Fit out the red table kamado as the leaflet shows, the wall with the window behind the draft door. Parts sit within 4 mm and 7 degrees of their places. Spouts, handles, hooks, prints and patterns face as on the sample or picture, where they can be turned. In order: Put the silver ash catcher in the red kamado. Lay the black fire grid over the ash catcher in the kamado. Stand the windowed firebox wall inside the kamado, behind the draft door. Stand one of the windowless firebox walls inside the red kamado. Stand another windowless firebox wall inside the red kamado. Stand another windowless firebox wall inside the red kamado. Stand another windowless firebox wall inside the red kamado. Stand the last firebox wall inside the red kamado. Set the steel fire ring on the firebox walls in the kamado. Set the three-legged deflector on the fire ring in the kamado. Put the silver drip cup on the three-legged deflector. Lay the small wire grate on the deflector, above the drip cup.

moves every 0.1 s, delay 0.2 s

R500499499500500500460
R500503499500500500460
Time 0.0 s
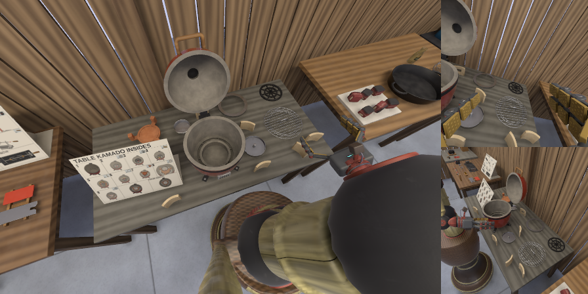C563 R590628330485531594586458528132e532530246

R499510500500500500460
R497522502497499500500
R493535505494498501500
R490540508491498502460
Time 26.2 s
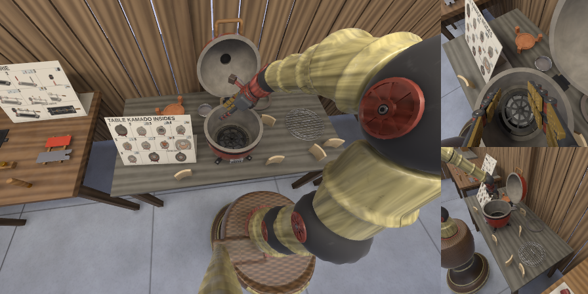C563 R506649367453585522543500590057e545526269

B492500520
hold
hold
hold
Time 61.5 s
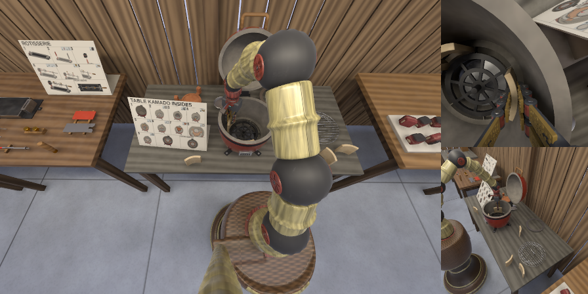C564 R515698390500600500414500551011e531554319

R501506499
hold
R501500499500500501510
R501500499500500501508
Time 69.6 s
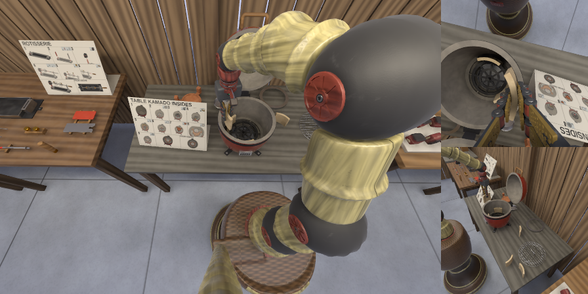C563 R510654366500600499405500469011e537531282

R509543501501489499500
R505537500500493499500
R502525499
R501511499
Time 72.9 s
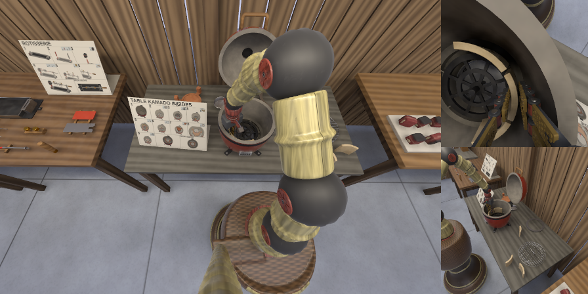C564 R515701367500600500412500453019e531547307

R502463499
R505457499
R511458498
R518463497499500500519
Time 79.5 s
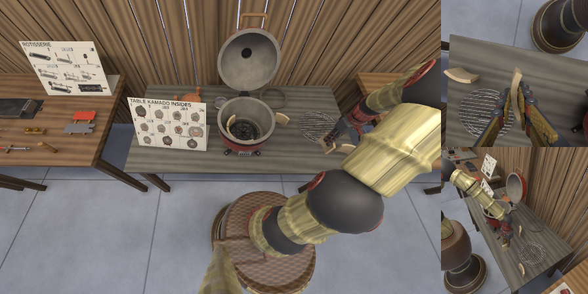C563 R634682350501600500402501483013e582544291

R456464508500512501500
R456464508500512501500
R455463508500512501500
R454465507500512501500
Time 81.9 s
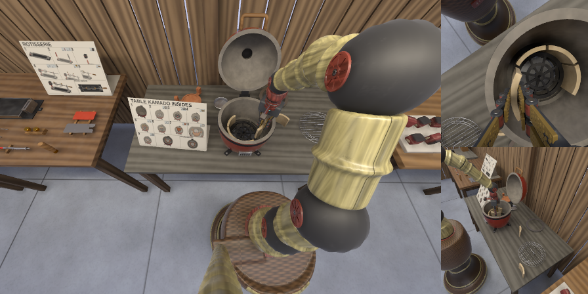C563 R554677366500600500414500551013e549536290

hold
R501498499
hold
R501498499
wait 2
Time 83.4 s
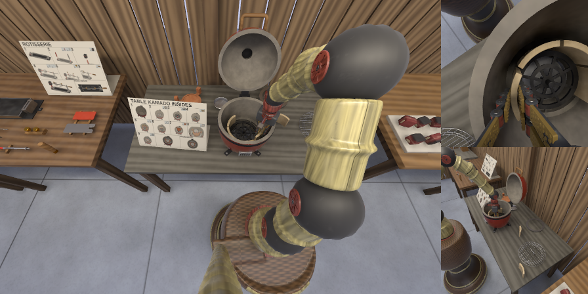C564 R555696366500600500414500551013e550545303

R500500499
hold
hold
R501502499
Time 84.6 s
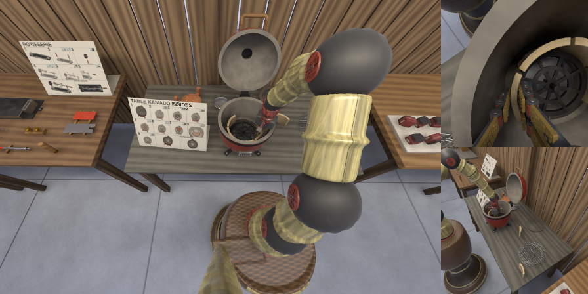C564 R555701366500600500414500550022e550547306

hold
hold
R501487499
R501474500
R499460502
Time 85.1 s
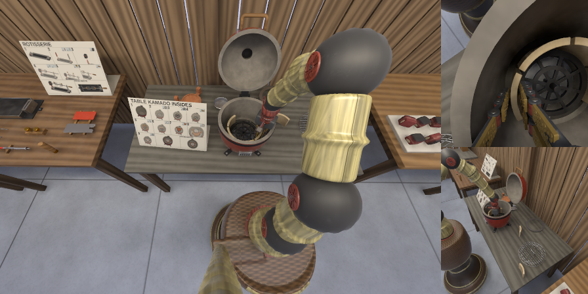C564 R555701366500600499414500550021e550546304

R498451504500502500517
R501447509500505500500
R506449514500508500500
R518458514499511500500
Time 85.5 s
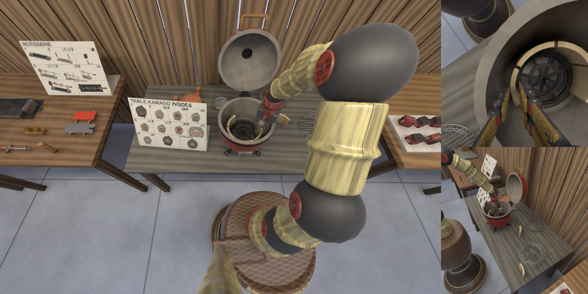C564 R554686367500600500414500551021e549540296

R531469510499513501500
R545482503500516501500
R554490497500518500500
R557497493500519499500
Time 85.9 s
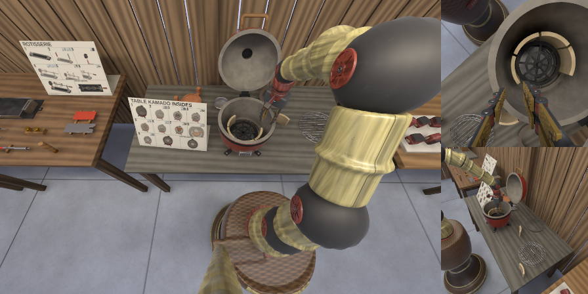C563 R561669372500600500423500563038e552536290

R557501493500519499500
R557505492500520499500
R557507491499520499500
R556508491500519499500
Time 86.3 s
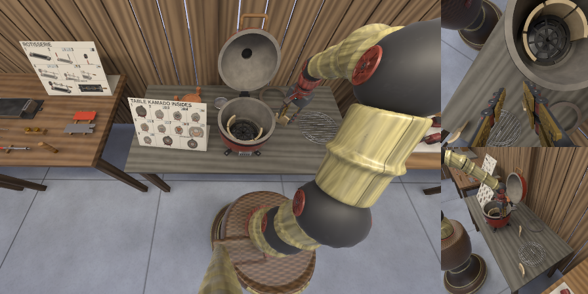C563 R584667371499600500443499582038e559536290

R555510490500519499500
R555510490500519499500
R555511490500520499500
R555511491500520499500
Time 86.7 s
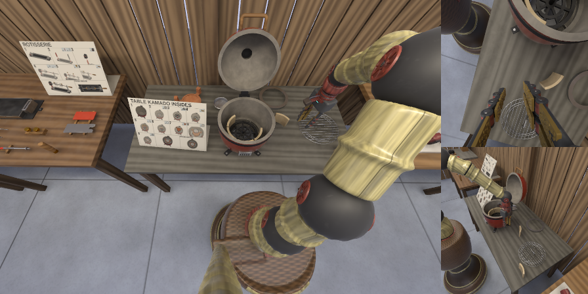C563 R610671367499600500472500596038e572540293

R555512490500519499500
R554513490500519498500
R554514490500519498500
R553514491500516499500
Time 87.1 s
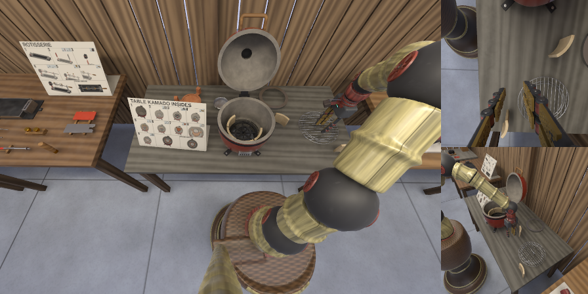C564 R630676363498600500497500600038e581545296

R553515491500512499500
R553517491500508499500
R552518491500505499500
R551521491
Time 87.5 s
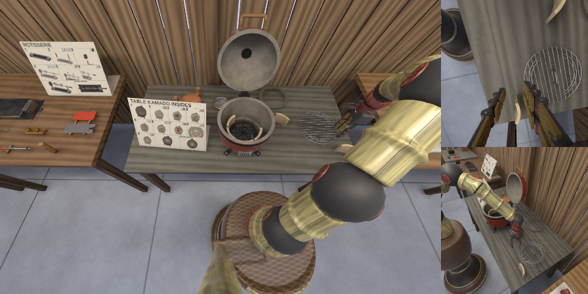C563 R656683359499600500522500598038e598555299

R548524491
R542529492500500498500
R535531494
R521529497
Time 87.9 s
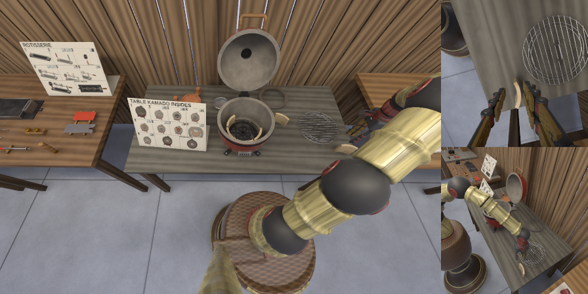C563 R677693356498600500525501597038e611567301

R508523498
R500512499
hold
hold
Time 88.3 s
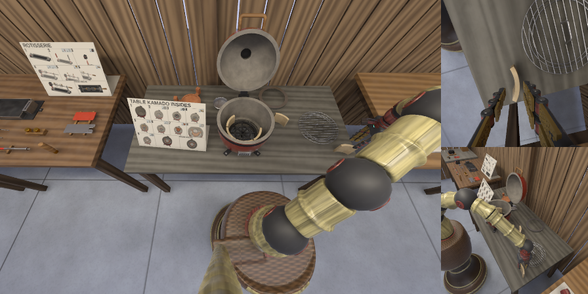C564 R684704355499600500525500597038e616574303

hold
hold
hold
R498498499
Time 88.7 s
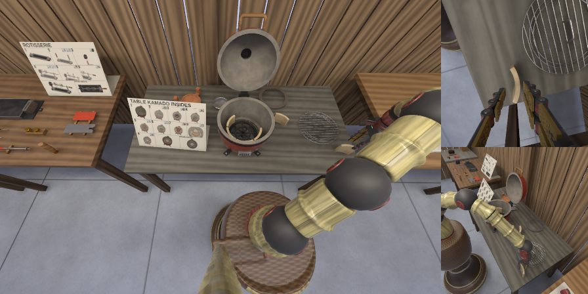C563 R685705355500600500525500597038e616575303

hold
R498498499
hold
hold
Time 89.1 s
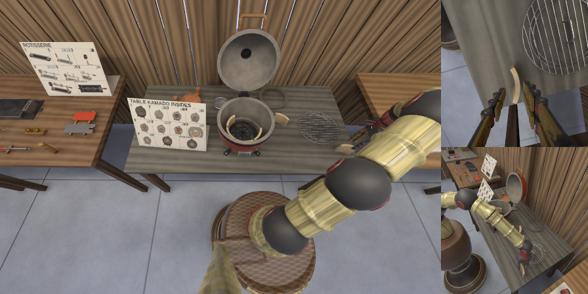C564 R684705355500600500525500597038e616575303

hold
R499506503500499500500
R499514506
R499522505
R500524502500500500462
R499521499
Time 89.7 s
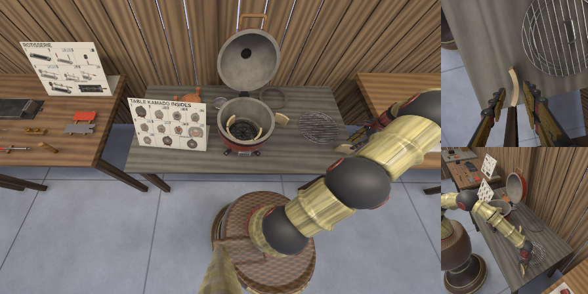C563 R684709357500600500524500597038e618579305

R499515498
R499506499
R499501499
hold
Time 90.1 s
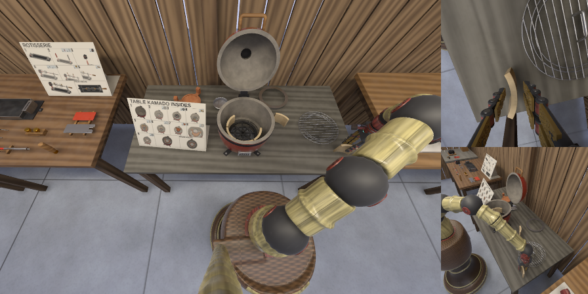C564 R684718357499600499524501597037e620583307

hold
hold
hold
R498488499
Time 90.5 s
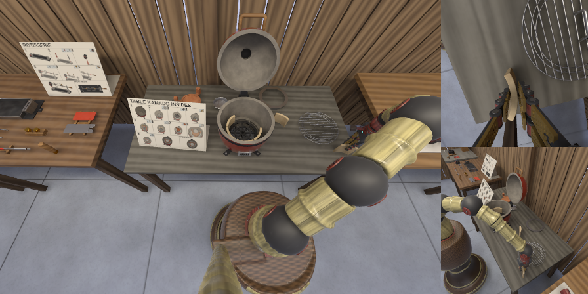C564 R684718357500600500524501597012e620584307

R496477500
R489466502
R479461504500501500500
R469459506500503500500
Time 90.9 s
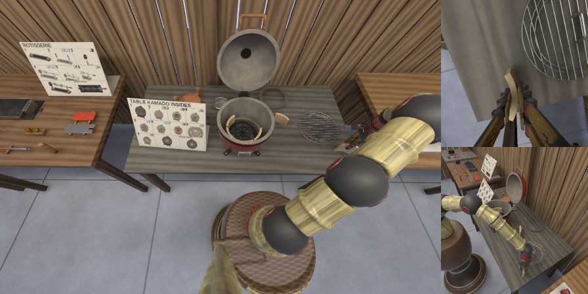C564 R683713357500600500524500597011e616578305

R462460508500505500500
R458462509500506500500
R457463510500508501500
R456465510500509501500
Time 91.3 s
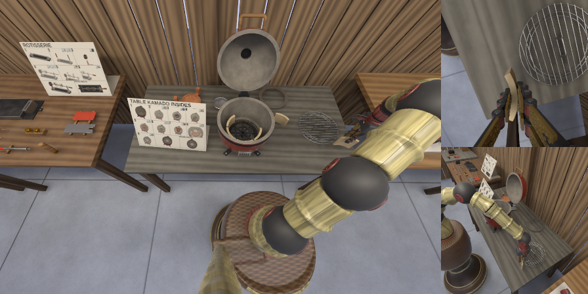C564 R672699360501600500528500596011e608567304

R455466510500509501500
R453467510500510501500
R452468510500510501500
R452469510500510501500
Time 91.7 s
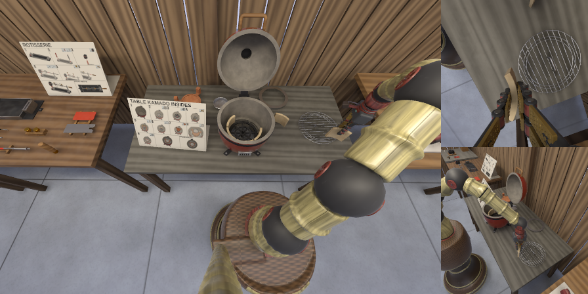C564 R652683365501600500541499591011e591553301

R453469511500510501500
R453469511500510501500
R452469511500510501500
R452469510500510501500
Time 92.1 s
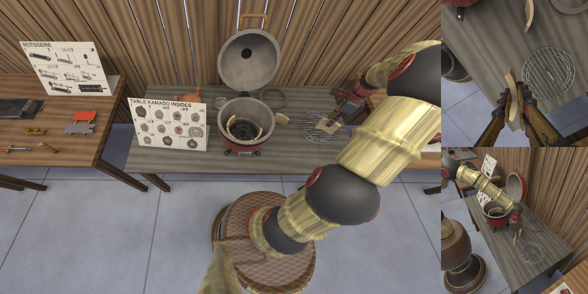C564 R632671370501600500554500584011e579545297

R452469510500510501500
R452469511500510501500
R452469511500510501500
R451470511500509501500
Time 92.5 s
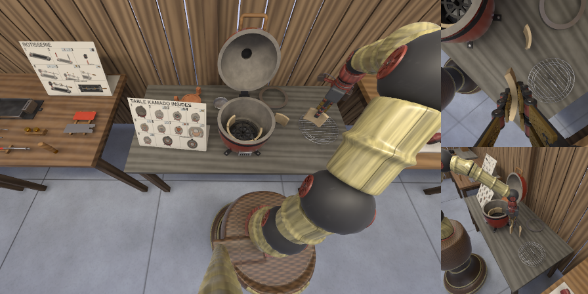C564 R613659374501600500566500575011e568539293

R451472512500509501500
R449477512500510501500
R447484513500510501500
R446493514500510501500
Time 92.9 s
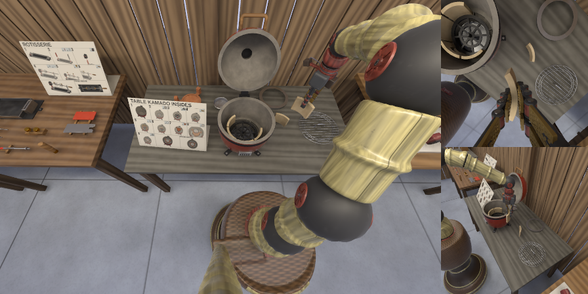C564 R593647380501600500575500566011e559535289

R446502513500509501500
R450513512500508501500
R455523510501507501500
R464533508501505501500
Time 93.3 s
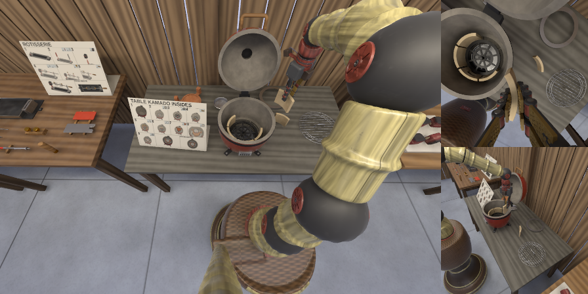C564 R571646386501600499584500555011e553536292

R473541505500503501500
R483546503
R491547502
R496539500
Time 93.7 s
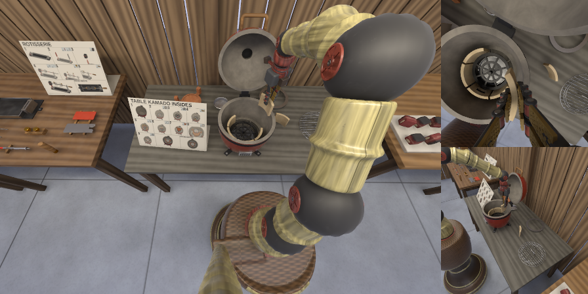C564 R557662389500600499587500549011e550541301

R500527499
R501512499
R501503499
hold
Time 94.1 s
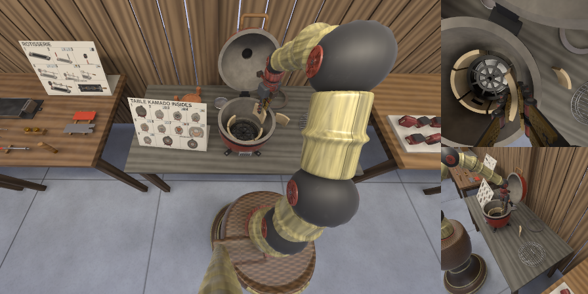C564 R555677389500600499587501549011e550545306

R501498499
Re500498505
hold
R501503499500501500500
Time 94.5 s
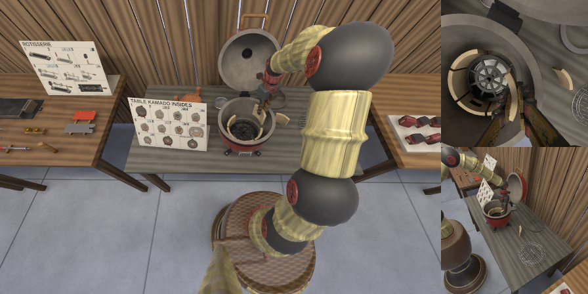C564 R555677389500600500587500549011e550545306

R502510498
R502520498500501500500
R501531498
R501535498
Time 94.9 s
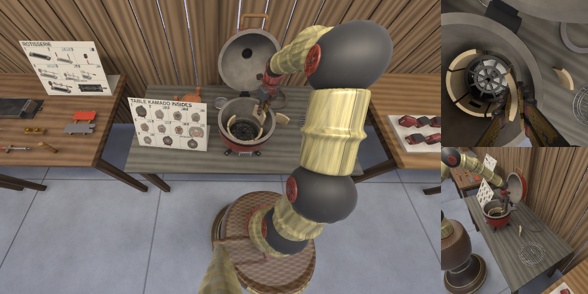C564 R555680389500600499588500548011e550545308

R500532499
R500523499501500500500
R500516498
R501508498
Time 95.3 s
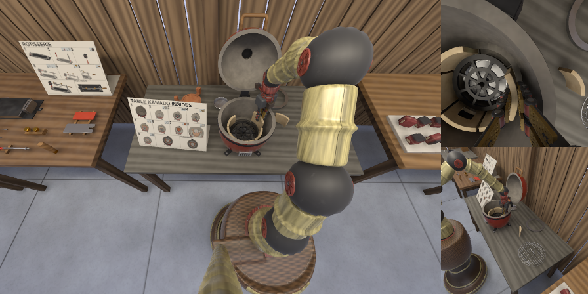C564 R555695389500600499588501548011e551553315

R501503498
hold
R500498499
hold
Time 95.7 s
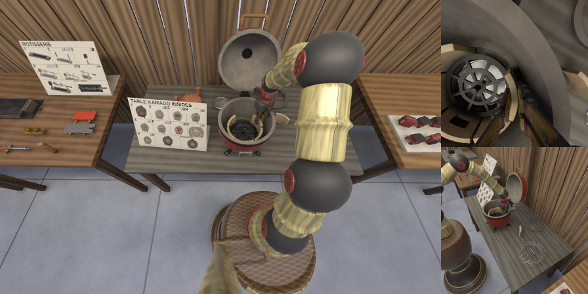C564 R555699389500600500588500548011e551554317

hold
hold
R501498499
hold
R501497499
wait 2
R501503499
R501506499
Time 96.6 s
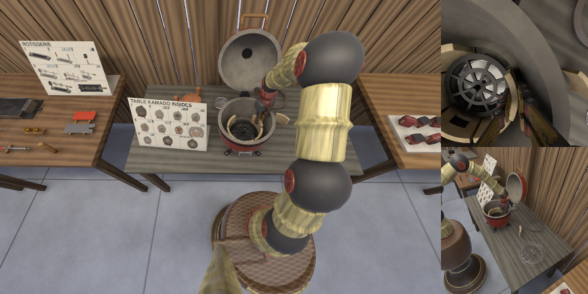C564 R555699389500600500588500548011e551554317

R500505499
R500500500500500500510
R500499499500500500508
hold
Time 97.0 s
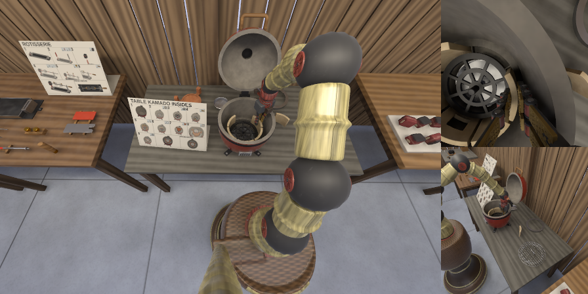C564 R556701389500600500588500548011e551555318

hold
hold
hold
hold
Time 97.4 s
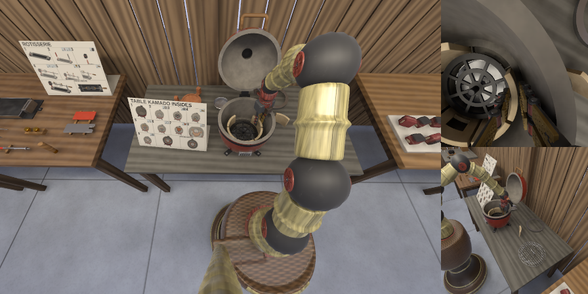C564 R556701389500600499588500548019e551555318

hold
R500489499
R500477499
R500462498
R500454496
R500451493
